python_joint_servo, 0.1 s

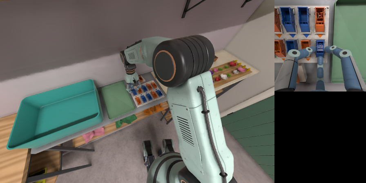R joints -24 32 83 -4 68 -53, 444 211 38, -21 -8 -97, 17 98 -11, 28, tips 0 -23 147, 19 11 146, -18 11 146. Torso joints 174. Camera 50 206 592, 56 -3 -83, -6 -100 0
arm.servo_j([-0.425, 0.559, 1.457, -0.065, 1.178, -0.930])
arm.gripper.move(0.028)
arm.move_thumb(0.000, -0.023, 0.147)
arm.move_index(0.019, 0.011, 0.146)
arm.move_middle(-0.018, 0.011, 0.146)
torso.move(0.174)

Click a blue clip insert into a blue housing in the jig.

arm.gripper.move(0.031)
arm.move_thumb(0.000, -0.024, 0.147)
arm.move_index(0.020, 0.011, 0.146)
arm.move_middle(-0.020, 0.011, 0.146)
